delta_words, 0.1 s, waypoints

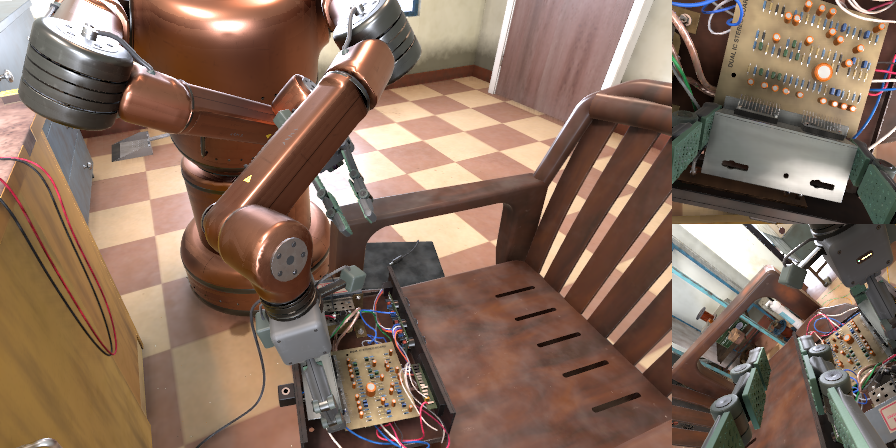R 23 344 492, 35 35 -87, -85 51 -13, 30. L -17 528 331, 22 98 2, 18 -2 -98, 109. Camera 1006, -1 59 81, 100 1 0

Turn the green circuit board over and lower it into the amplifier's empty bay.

R near 1 tipaway 0 L left 5 down 8 away 1 tipaway 0 open 17
